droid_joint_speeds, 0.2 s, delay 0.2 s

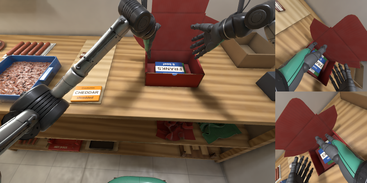R joints 53 46 -28 106 64 -74 110, 599 -150 1051, 26 88 -40, 65 -47 -60, 47, tips 69 88 87, 34 146 93, 6 154 102, -23 148 93, -49 122 85. L joints 64 12 -46 97 36 -80 130, 595 -99 1052, 27 -87 -41, -65 -47 59, 48, tips 69 -88 87, 34 -146 93, 5 -156 99, -23 -146 96, -49 -122 85. Torso joints 241. Base. Head 3 43. Camera 142 0 1287, 64 4 -77, 5 -100 -1

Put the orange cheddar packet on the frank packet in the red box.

[0.00, 0.00, 0.00, 0.00, 0.00, 0.00, 0.01, 0.51, 0.000, 0.000, 0.000, 0.000, 0.000, 0.000, 0.000, 0.000, 0.000, 0.000, 0.000, 0.000, 0.000, 0.000, 0.000, 0.01, 0.00, 0.00, 0.00, 0.01, -0.02, 0.00, 0.50, 0.000, 0.000, 0.000, 0.000, 0.000, 0.000, 0.000, 0.000, 0.000, 0.000, 0.000, 0.000, 0.000, 0.000, 0.000, 0.000, -0.168, 0.155, 0.00, 0.00, 0.00]
